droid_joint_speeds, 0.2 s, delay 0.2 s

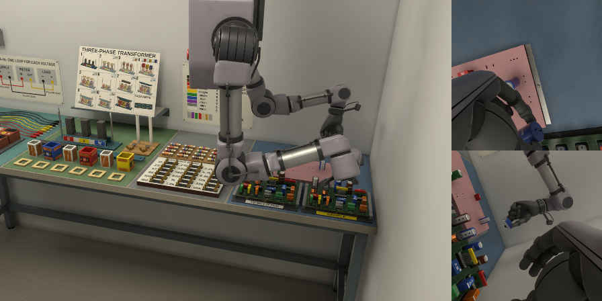R joints -5 -2 115 59 -76 -97, 448 -76 180, 56 37 -75, -8 92 39, 38, tips 15 21 125, 23 74 125, 5 74 125, -11 40 66, -27 38 59. L joints 17 9 87 27 -110 105, 479 252 124, 3 -80 -60, 21 -58 79, 10, tips 15 -29 124, 22 -63 125, 5 -45 62, -12 -42 56, -28 -40 51. Torso joints 608. Base. Camera 6 -1340 844, 2 91 -42, 100 0 3

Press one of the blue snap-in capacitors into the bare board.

[-0.01, 0.01, -0.07, 0.38, 0.11, -0.48, 0.61, 0.000, 0.000, 0.000, 0.000, 0.000, 0.000, 0.000, 0.000, 0.000, 0.000, 0.000, 0.000, 0.000, 0.000, 0.000, -0.14, -0.03, 0.26, 0.60, 0.19, 0.63, 1.00, 0.000, 0.000, 0.000, 0.000, 0.000, 0.000, 0.000, 0.000, 0.000, 0.000, 0.000, 0.000, 0.000, 0.000, 0.000, 0.000, 0.000, 0.000, 0.00]
